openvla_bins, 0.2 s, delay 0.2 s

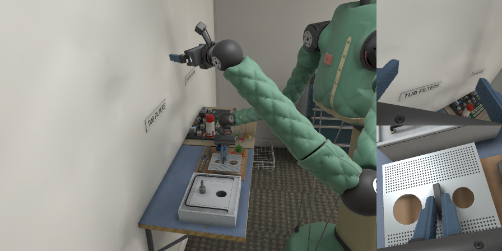R 188 172 1578, -9 97 -23, -97 -3 24, 9. L -1 -246 1000, -53 -25 81, 82 -39 41, 110. Camera 884, -7 -91 -41

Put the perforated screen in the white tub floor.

116 123 96 129 128 128 0 128 128 128 128 128 128 255
